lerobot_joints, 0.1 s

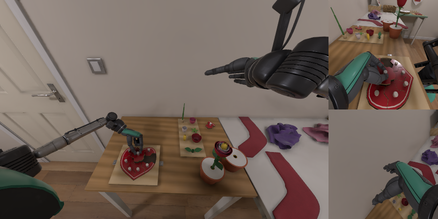R joints 83 49 -61 130 -147 83 -36, 517 -64 456, 63 67 -39, 71 -70 -6, 96, tips 15 -12 123, 21 106 124, 4 106 125, -13 107 122, -28 104 102. L joints 34 57 -45 79 117 -78 -45, 386 248 54, -55 -33 -77, -52 86 0, 2, tips 15 -35 125, 16 -59 126, 7 -44 66, -10 -41 59, -22 -41 54. Torso joints 310. Camera 113 23 580, 76 21 -61, 26 -97 -2
{"right_j1.pos": 82.9, "right_j2.pos": 48.7, "right_j3.pos": -61.1, "right_j4.pos": 130.0, "right_j5.pos": -146.8, "right_j6.pos": 82.9, "right_j7.pos": -36.2, "right_grip.pos": 100, "right_thumb_x.pos": 15.0, "right_thumb_y.pos": -12.0, "right_thumb_z.pos": 123.1, "right_index_x.pos": 21.1, "right_index_y.pos": 105.6, "right_index_z.pos": 124.2, "right_middle_x.pos": 4.0, "right_middle_y.pos": 106.3, "right_middle_z.pos": 125.3, "right_ring_x.pos": -12.5, "right_ring_y.pos": 106.7, "right_ring_z.pos": 121.6, "right_little_x.pos": -28.1, "right_little_y.pos": 104.3, "right_little_z.pos": 102.2, "left_j1.pos": 33.9, "left_j2.pos": 56.6, "left_j3.pos": -45.4, "left_j4.pos": 78.6, "left_j5.pos": 117.0, "left_j6.pos": -78.2, "left_j7.pos": -45.0, "left_grip.pos": 2, "left_thumb_x.pos": 15.2, "left_thumb_y.pos": -34.8, "left_thumb_z.pos": 124.9, "left_index_x.pos": 15.5, "left_index_y.pos": -59.3, "left_index_z.pos": 126.0, "left_middle_x.pos": 6.8, "left_middle_y.pos": -43.8, "left_middle_z.pos": 66.5, "left_ring_x.pos": -9.8, "left_ring_y.pos": -41.3, "left_ring_z.pos": 59.1, "left_little_x.pos": -21.7, "left_little_y.pos": -40.5, "left_little_z.pos": 53.5, "t1.pos": 310.4}

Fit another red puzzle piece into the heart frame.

{"right_j1.pos": 82.9, "right_j2.pos": 48.8, "right_j3.pos": -61.1, "right_j4.pos": 130.0, "right_j5.pos": -146.8, "right_j6.pos": 82.8, "right_j7.pos": -36.3, "right_grip.pos": 100, "right_thumb_x.pos": 14.9, "right_thumb_y.pos": -12.0, "right_thumb_z.pos": 123.1, "right_index_x.pos": 21.1, "right_index_y.pos": 105.6, "right_index_z.pos": 124.3, "right_middle_x.pos": 3.9, "right_middle_y.pos": 106.3, "right_middle_z.pos": 125.3, "right_ring_x.pos": -12.6, "right_ring_y.pos": 106.7, "right_ring_z.pos": 121.6, "right_little_x.pos": -28.2, "right_little_y.pos": 104.3, "right_little_z.pos": 102.2, "left_j1.pos": 34.2, "left_j2.pos": 56.2, "left_j3.pos": -45.7, "left_j4.pos": 78.0, "left_j5.pos": 116.4, "left_j6.pos": -78.4, "left_j7.pos": -44.9, "left_grip.pos": 0, "left_thumb_x.pos": 15.3, "left_thumb_y.pos": -42.8, "left_thumb_z.pos": 123.0, "left_index_x.pos": 16.5, "left_index_y.pos": -51.8, "left_index_z.pos": 123.8, "left_middle_x.pos": 6.7, "left_middle_y.pos": -43.7, "left_middle_z.pos": 66.3, "left_ring_x.pos": -9.9, "left_ring_y.pos": -41.4, "left_ring_z.pos": 58.9, "left_little_x.pos": -21.4, "left_little_y.pos": -40.5, "left_little_z.pos": 53.4, "t1.pos": 310.5}
